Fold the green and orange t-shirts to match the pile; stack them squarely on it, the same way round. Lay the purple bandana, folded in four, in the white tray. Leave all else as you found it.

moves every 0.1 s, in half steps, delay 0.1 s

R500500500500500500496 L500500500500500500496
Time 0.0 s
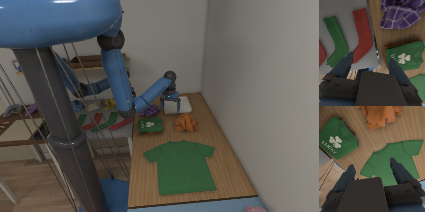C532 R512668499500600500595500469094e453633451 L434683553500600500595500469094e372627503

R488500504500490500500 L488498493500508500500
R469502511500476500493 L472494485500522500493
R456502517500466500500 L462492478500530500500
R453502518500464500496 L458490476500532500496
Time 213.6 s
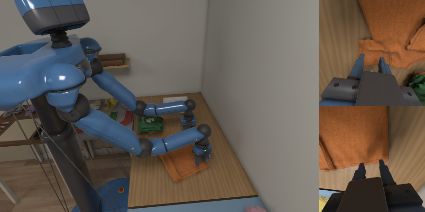C532 R553714429499600499590502544038e475659406 L542714493496600500400496506039e463658494

R542502520496498507500 L531504522501502506500
R526502512498498503500 L519502515
L504498505500500500500
hold
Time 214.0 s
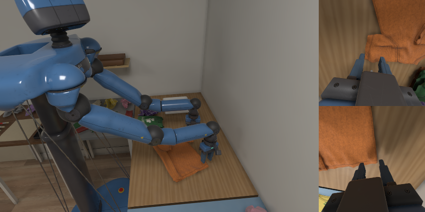C532 R560715433494600497589507544038e488644411 L547715497493600500401493507039e471649496

R497498498
hold
hold
R500514500 L502514501
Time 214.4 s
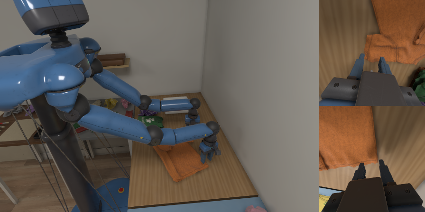C532 R560714433494600497589507544038e488644411 L547714497493600500400493507039e471650496

R498524499 L500526500
R499526497 L500526500
R499524497 L500522500
R499522497 L500522500
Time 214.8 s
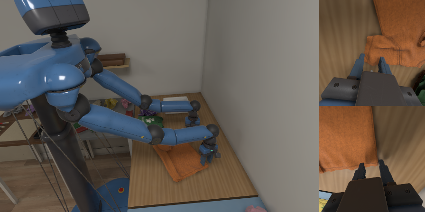C532 R560720432494600497589507544038e489643411 L547720497493600500401493507039e472649496

R500518500 L498520499
R500516500e508494503 L498516499
R500516500e508494503 L500516500
R500512500 L500512500
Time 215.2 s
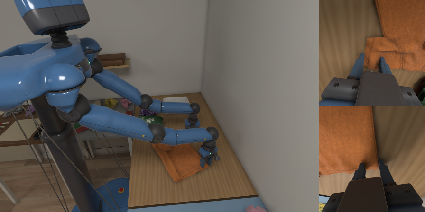C532 R560724432494600497589507544038e491641411 L547724497493600500401493507039e473648496

R500508500 L500510500
R498506499
hold
hold
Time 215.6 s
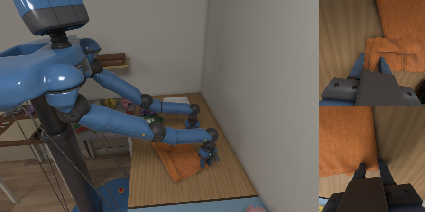C532 R560725432495600497589506544038e491640411 L547725497494600500400494507039e473648496

R498504499499500502496 L500504500499500502496
hold
hold
hold
hold
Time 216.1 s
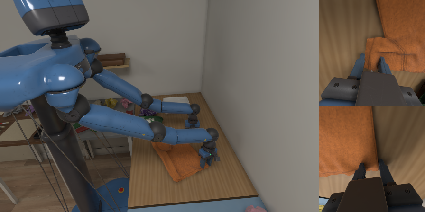C532 R560725432494600497589506544038e492640412 L547725497493600500400493507036e474647496

L497504501
R498504499500500500496 L497504501502500501497
hold
hold
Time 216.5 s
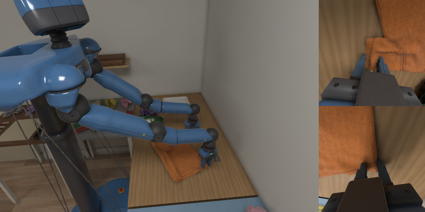C532 R560725432494600497589506544031e491640411 L547725497493600500400493507032e473648496

hold
R498504499499500502496 L498504499500500500496
hold
hold
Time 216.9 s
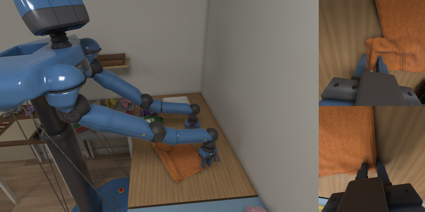C532 R560725432494600497589507544027e492639412 L547725497494600500400494507029e473648496

hold
R500504500500500500497 L498504499499500502496
hold
hold
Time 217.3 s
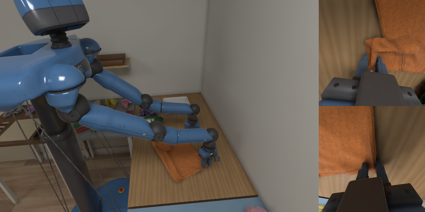C532 R560725432494600497589507544024e492639412 L547725497494600500400494507025e473648496

hold
R500504500500500500496 L499504502502500501496
hold
hold
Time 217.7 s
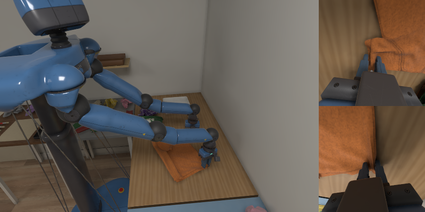C532 R560725432494600497589507544020e492639412 L547725497493600500400493507021e473648496

hold
R500504500500500500496 L498504499499500502496
hold
hold
hold
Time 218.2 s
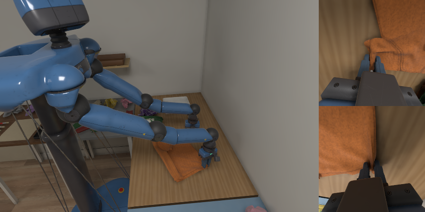C532 R560725432494600497589507544017e492639412 L547725497493600500400493507017e474647496

R500504500500500500497 L500504500500500500497
hold
hold
hold
R500504500500500500493 L499504502502500501493
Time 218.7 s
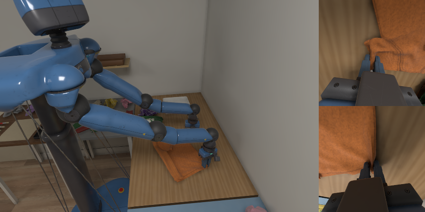C532 R560725432494600496589507544014e492639412 L547725497493600500400493507014e473648496

R500504500500500500493 L499504502502500501493
R500506500502500501495 L500504500500500500500
hold
R500504500500500500500
